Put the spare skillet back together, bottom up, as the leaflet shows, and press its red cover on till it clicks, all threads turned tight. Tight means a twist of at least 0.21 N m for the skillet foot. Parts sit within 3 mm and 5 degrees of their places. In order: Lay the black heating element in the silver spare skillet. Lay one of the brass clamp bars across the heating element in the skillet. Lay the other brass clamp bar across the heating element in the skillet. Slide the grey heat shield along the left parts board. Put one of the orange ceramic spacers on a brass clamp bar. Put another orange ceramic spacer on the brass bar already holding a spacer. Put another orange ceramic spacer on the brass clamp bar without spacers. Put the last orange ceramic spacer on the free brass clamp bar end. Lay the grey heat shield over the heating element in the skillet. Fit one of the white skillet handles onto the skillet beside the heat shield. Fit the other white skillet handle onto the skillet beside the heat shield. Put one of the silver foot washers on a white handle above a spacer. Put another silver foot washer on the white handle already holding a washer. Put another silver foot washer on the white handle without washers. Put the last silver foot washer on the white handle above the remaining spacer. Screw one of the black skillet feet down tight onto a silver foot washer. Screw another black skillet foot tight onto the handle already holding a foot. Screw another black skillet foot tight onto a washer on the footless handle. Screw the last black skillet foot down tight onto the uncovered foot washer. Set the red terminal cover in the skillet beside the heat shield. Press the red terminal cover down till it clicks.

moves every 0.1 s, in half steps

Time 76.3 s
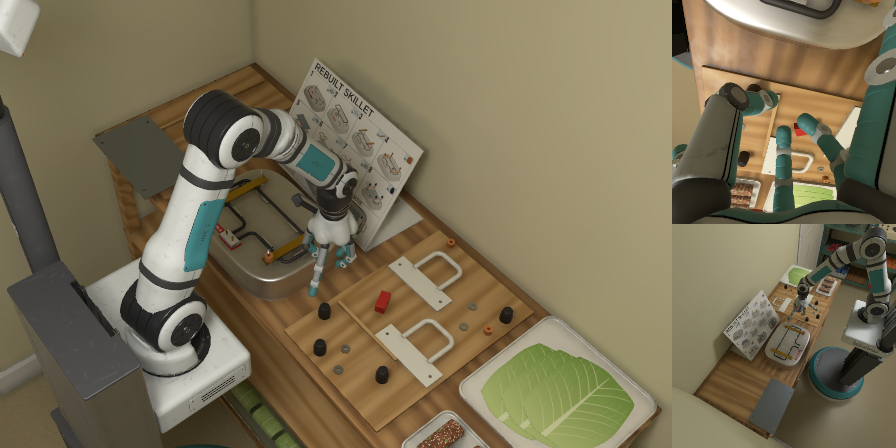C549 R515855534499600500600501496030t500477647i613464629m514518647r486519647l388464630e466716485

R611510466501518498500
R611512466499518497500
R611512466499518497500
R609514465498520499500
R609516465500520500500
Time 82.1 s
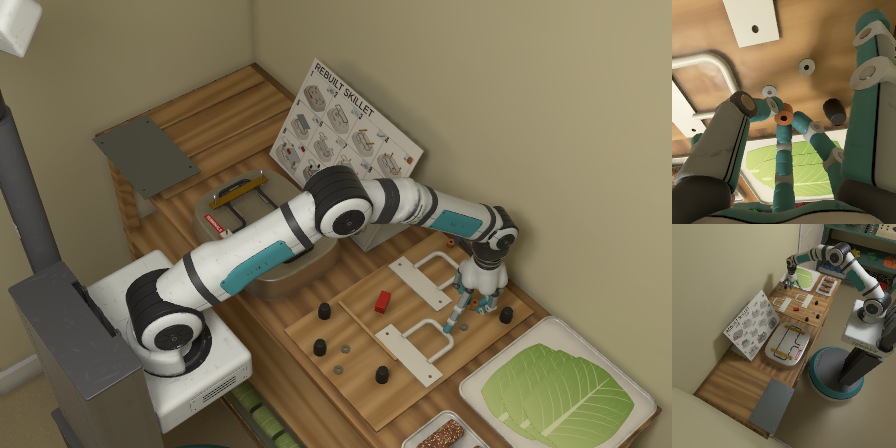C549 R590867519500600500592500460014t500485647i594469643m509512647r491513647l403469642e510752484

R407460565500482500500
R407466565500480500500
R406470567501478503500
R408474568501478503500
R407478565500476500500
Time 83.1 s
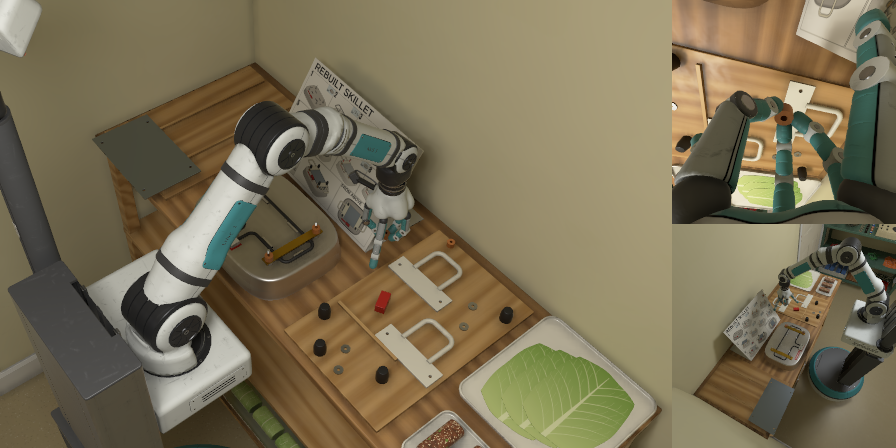C549 R541854556500600500600500502014t500485647i594469643m509512647r491513647l403469642e482731498

R404486566500476500500
R406488567502474501500
R407490565501474503500
R407490565501476503500
R406492567502476501500
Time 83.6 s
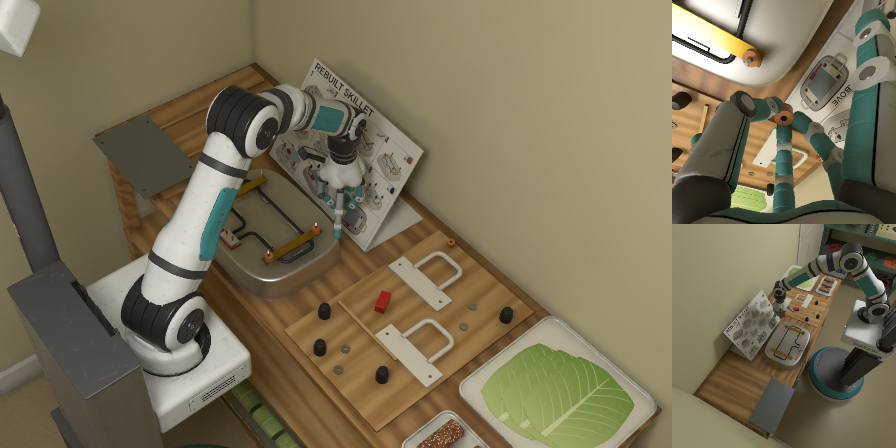C549 R514851576500600499597500525014t500485647i594469643m509512647r491513647l403469642e470730505

R404494566502476501500m494495496r504492495l497499498
R403494568500478500500
R405496569500482500500
R406498567502482501500
R411500563502484501500
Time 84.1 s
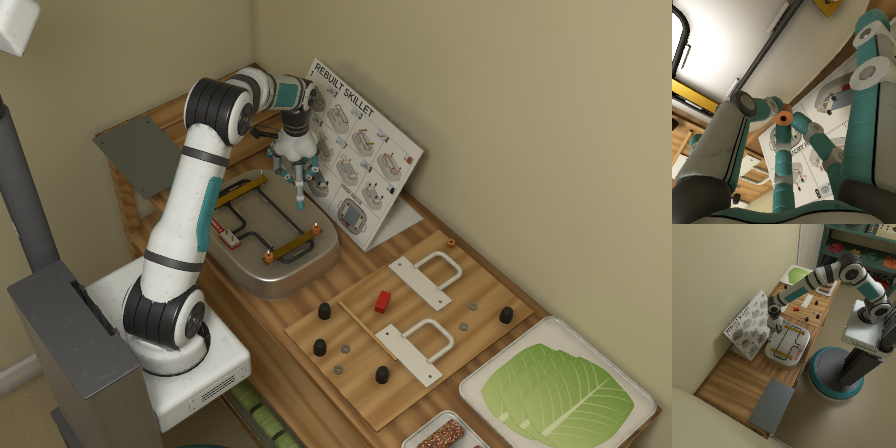C549 R490851594500600499590500543014t500485647i594469643m508512647r490512647l402468641e459733514

R416502559502486501500
R429508548502490501500
R447512534502494501500
R467510520502496501500
hold
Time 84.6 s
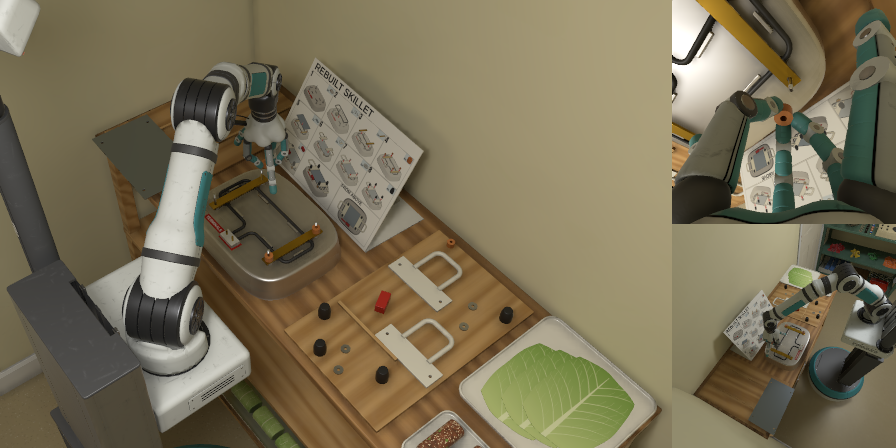C549 R471853608500600500585500552014t500485647i594469643m508512647r490512647l402468641e452739522

R498498499
hold
Rm496495497r505494496
hold
hold
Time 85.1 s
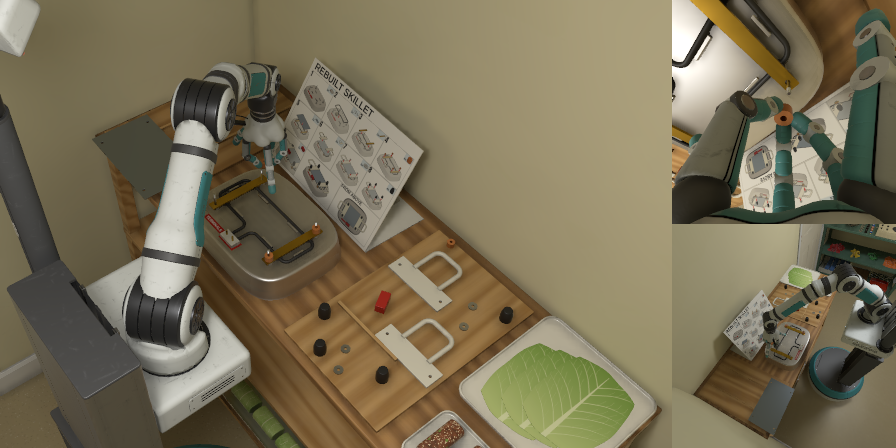C549 R470854609500600500585500552014t500485647i594469643m508512647r491512647l402468641e452739522

R501496494
hold
hold
hold
R492508505
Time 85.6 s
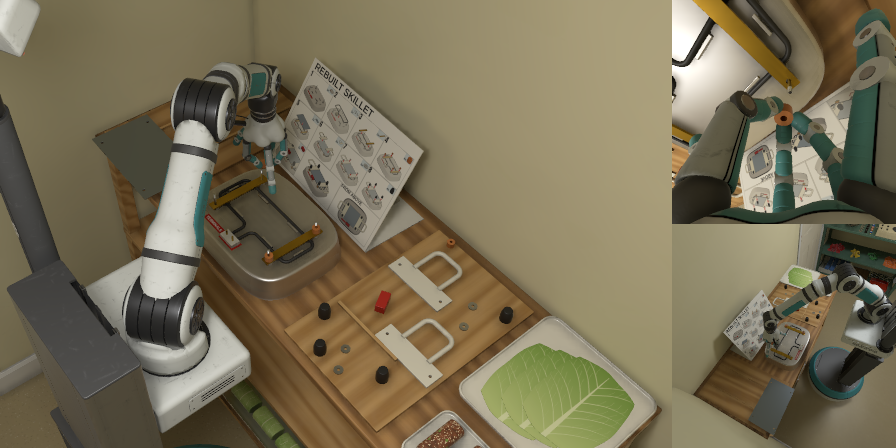C549 R470853608500600500585500552014t500485647i594469643m508512647r491513647l402468641e452739521

R485518510
R486518508
R492514502
R497512498500500500500
R499510497
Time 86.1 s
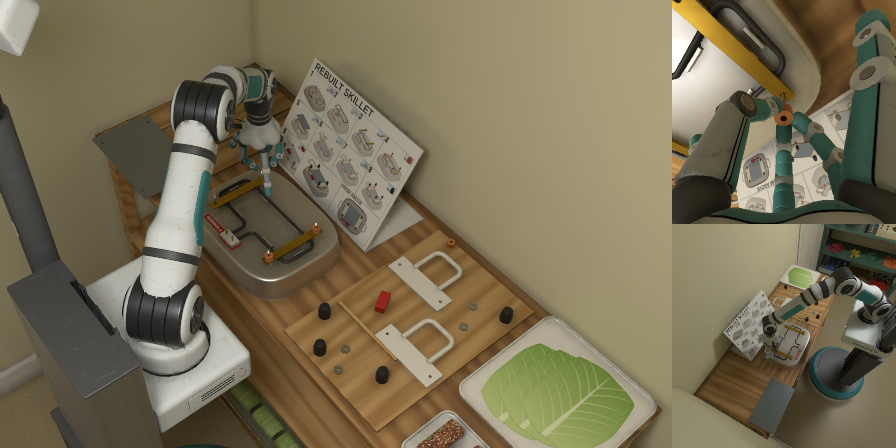C549 R468858610500600500585500552014t500485647i594469643m508512647r491513647l402468641e451742524

R499510497
R499512497
R499518497
R499524497
R500528496
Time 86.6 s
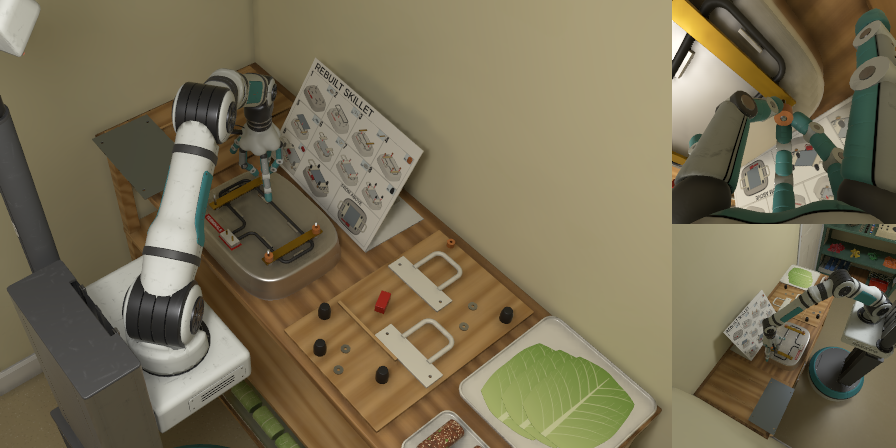C549 R468863610500600500585500552014t500485647i594469643m508512647r491513647l402468641e452745526

R500526496t500506497m497496498r504495497
R501514498t500502499m499499499r501498499l499500500
Rt500499500m500501500r499500500
Rr499501500
Rt500499500m500501500
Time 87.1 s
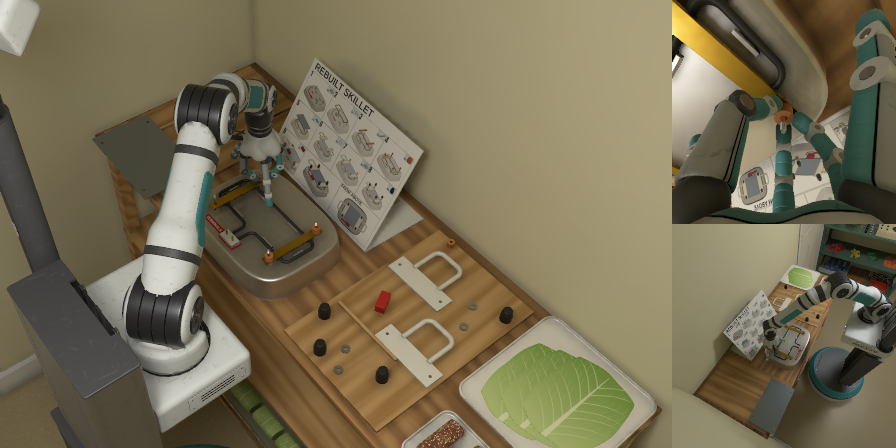C549 R468867610500600500585500552017t500483647i594469643m509513647r490514647l402469641e452747527

Rm501501500r500501500l501500501
Rt500497500m502502500r498503500l500500501
Rt500495499i506498496m504505499r497504499l496498497
Ri511497493l493497494
Rt500497500i511496492m502503500l491497493
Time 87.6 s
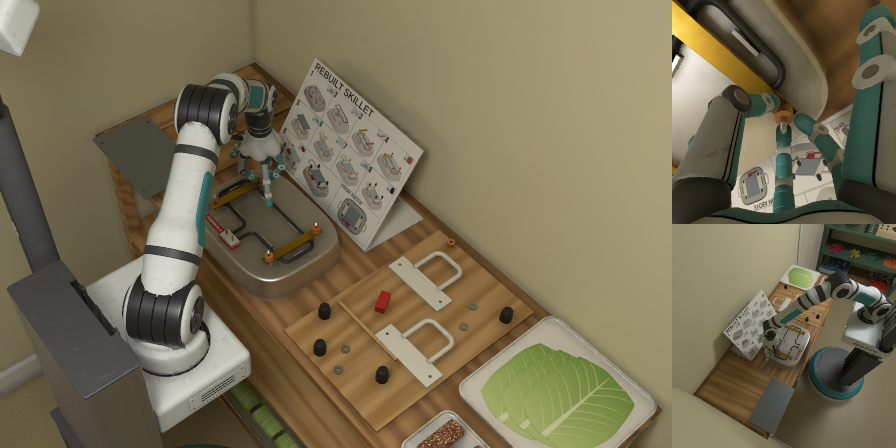C549 R468867610500600500585500552026t500479646i599468641m512517646r488517646l400468640e452747527

Ri510497493
Rl488496490
Ri505498495l491497492
hold
Ri504499497
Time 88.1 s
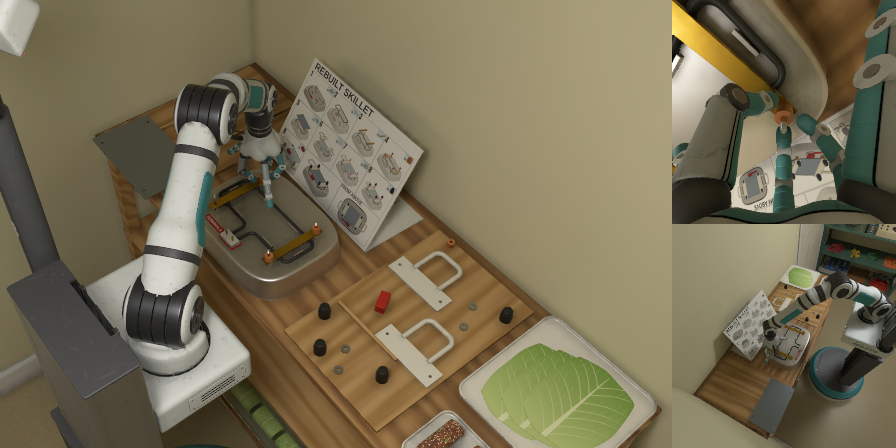C549 R468867610500600500585500552029t500477647i606466635m513518647r487518646l389464630e452747527

R499496497i505499496
R499484497
R500468496m501500500r500501500
R498452492i504498496
R499442483
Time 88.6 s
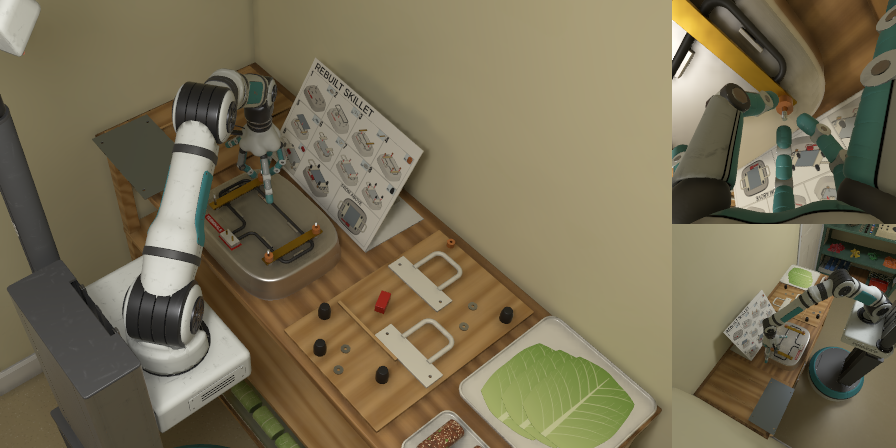C549 R468861610500600500585500552029t500477647i611464632m513518647r487519646l387463629e452743525

R496452456
R494468429
R492488423
R496498432
R507478457
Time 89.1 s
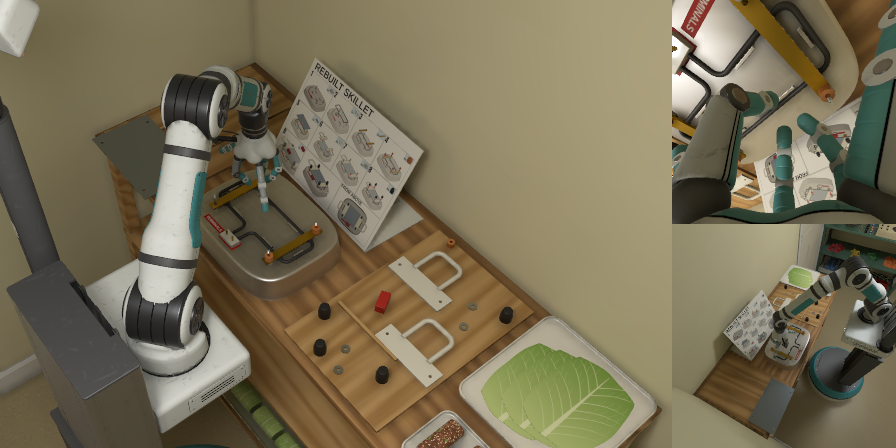C549 R466855596500600500585500552030t500477647i612463630m514518647r487519646l387463629e450730514

R525452478
R561454476501498498500
R593472465502496497500
R606488459502494497500
R609496458503494495500
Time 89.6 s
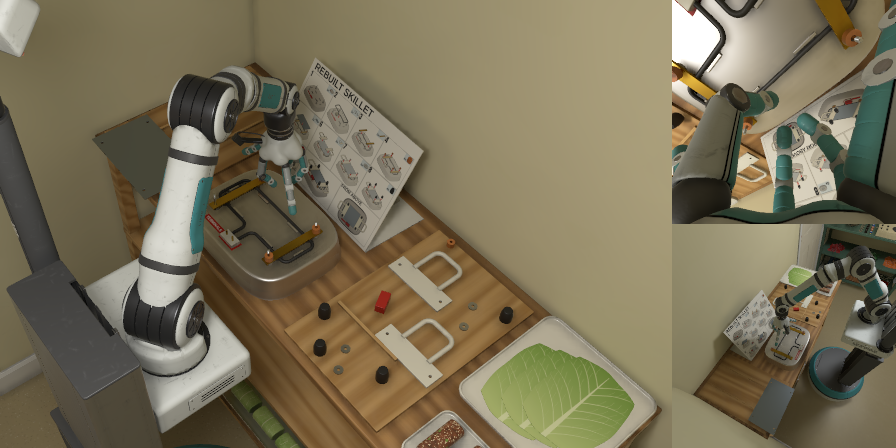C549 R485846586502600502584498555030t500477647i612463630m514518647r487519646l387463629e456725506

R609500458504494493500
R609504458504494493500
R607508457504494493500
R608510460504494493500
R608512460504494493500
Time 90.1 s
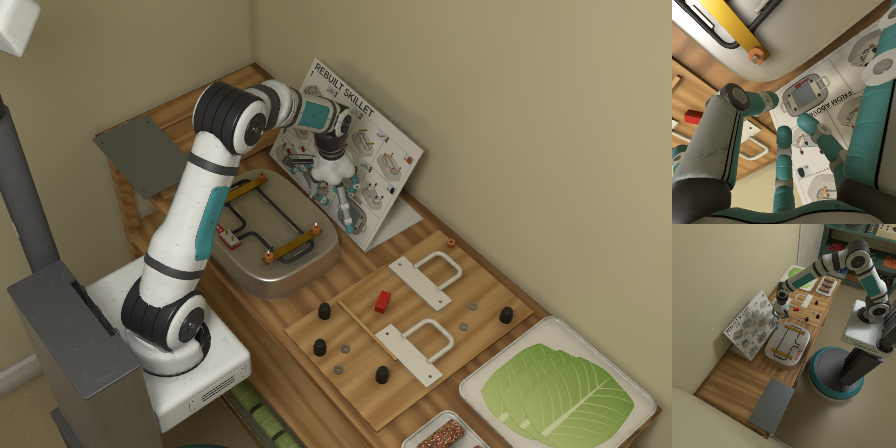C549 R516848575507600506580491559030t500477647i612463630m514518647r487519646l387463629e468726501

R607512457504492493500
R607514457504492493500
R605516461505494491500
R597516463504494493500
R592514464504494493500
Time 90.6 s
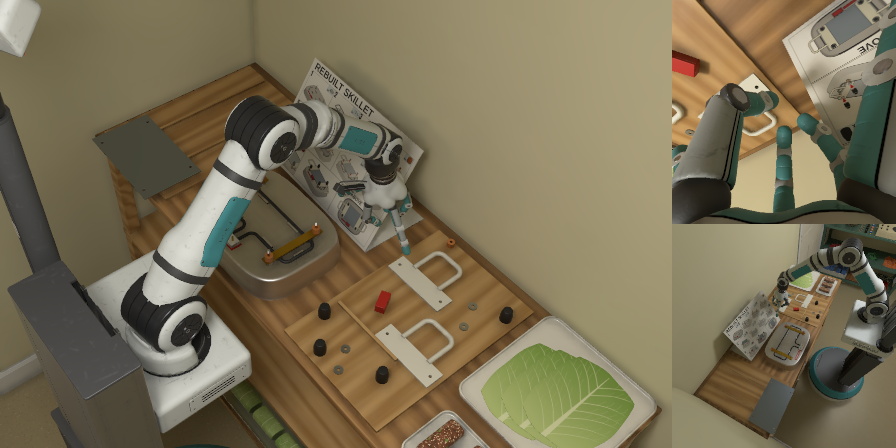C549 R545853564512599510575484564030t500477647i612463630m514518647r487519646l387463629e481731498

R595518462502496492500
R600522462502496492500
R597524463503496495500
R592524464502496497500
R577528469502498497500
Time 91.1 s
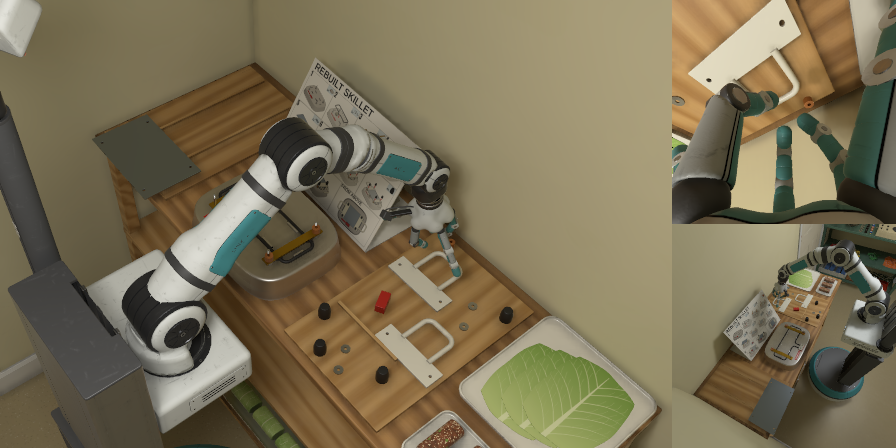C549 R572860555516598513571480567030t500477647i612463630m514518647r487519646l387463629e495741496

R559530479502498497500
R533526511
R514520543
R503520560
R502522562
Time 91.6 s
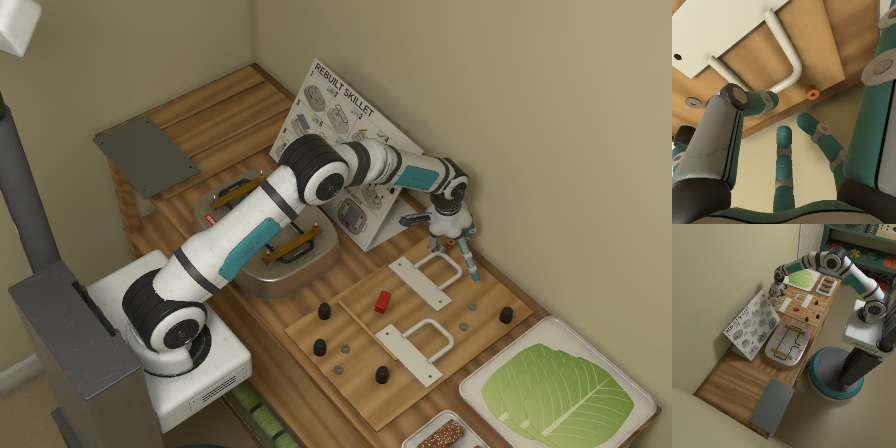C549 R581867560516598514570478568030t500477647i612463630m514518647r487519646l387463629e501752500

R503522549
R503518534
R501510517501500498500
hold
hold
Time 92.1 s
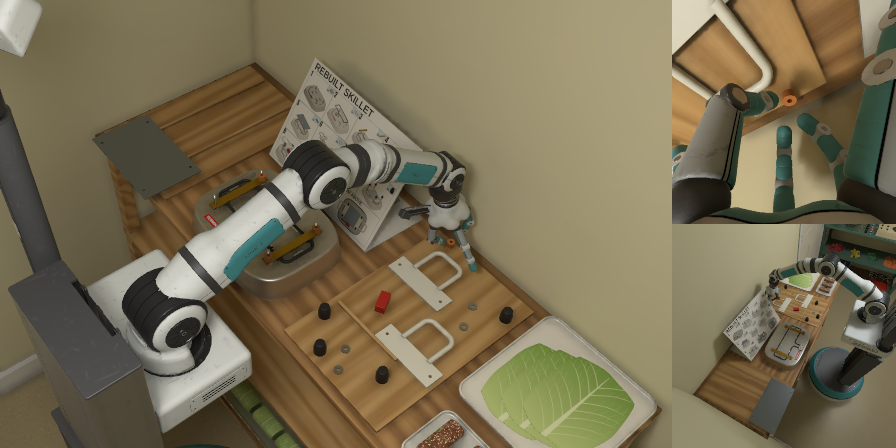C549 R582872569517598514570478568030t500477647i612463630m514518647r487519646l387463629e502760505

hold
R511516509
R521534520
R519540516
R509534508
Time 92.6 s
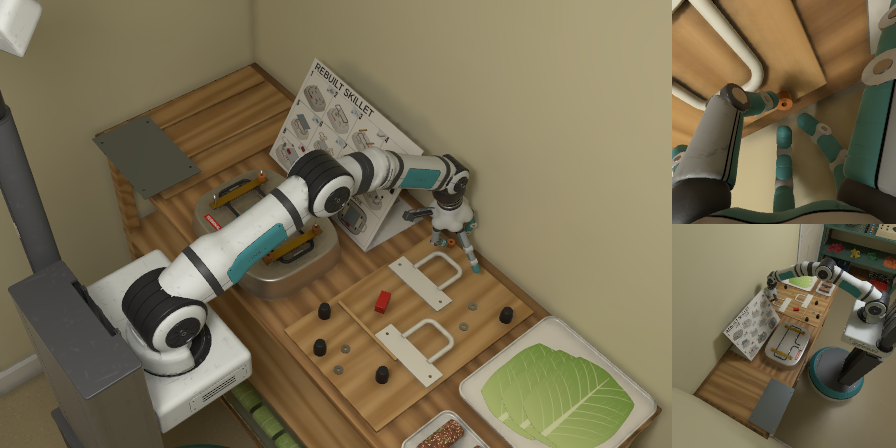C549 R586878572517598514570478568030t500477647i612463630m514518647r487519646l387463629e504769507

R503524502
R503516499
R503506499
hold
R499498497
Rt500502500i501500499m498498500r501499500
